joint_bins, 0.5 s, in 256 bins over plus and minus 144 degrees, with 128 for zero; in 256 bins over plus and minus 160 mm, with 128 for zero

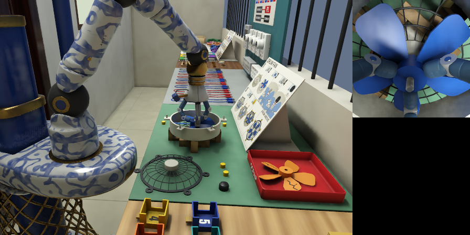R joints -18 24 33 112 -19 49 -55, 358 293 870, 2 -1 -100, -45 89 -2, 31, tips 0 -25 132, 21 11 131, -19 10 132. Torso joints 455. Base. Camera 613 -569 1256, -33 87 -38, 93 36 1

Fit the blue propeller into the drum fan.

128 128 128 128 128 128 128 76 128 117 132 137 135 132 119 135 131 128 128 128 128
